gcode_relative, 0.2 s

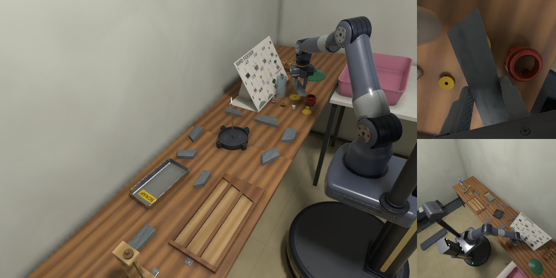R 461 -367 108, -2 -2 -100, -84 -54 3, 36. Base. Camera 97 928 866, 48 -60 -64, -82 -56 -10

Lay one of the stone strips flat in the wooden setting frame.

G91 G1 X3.1 Y36.1 Z0.2 A0.0 B0.3 C7.8 S0.2
